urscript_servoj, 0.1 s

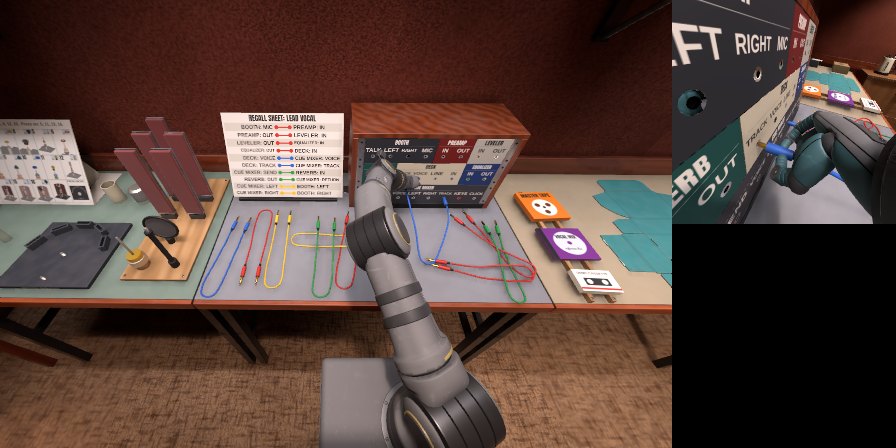R joints -28 60 -42 67 -15 37 126, 692 -70 132, 60 -2 -80, -3 -100 0, 1, tips 13 29 89, 16 47 92, 5 38 53. Torso joints 560. Base. Head 0 49. Camera 17 159 710, 66 0 -75, 0 -100 0
servoj([-0.4834, 1.0411, -0.7291, 1.1664, -0.2653, 0.6440, 2.2049])
rq_move(252)
set_thumb([0.013, 0.029, 0.089])
set_index([0.016, 0.047, 0.092])
set_middle([0.005, 0.038, 0.053])
set_torso([0.560])
set_base([0.000, 0.000, 0.0000])
set_head([-0.0013, 0.8515])

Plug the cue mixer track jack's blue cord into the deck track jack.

servoj([-0.4175, 1.1055, -0.6969, 1.0156, -0.2456, 0.7019, 2.1750])
rq_move(255)
set_thumb([0.017, 0.048, 0.078])
set_index([0.020, 0.028, 0.077])
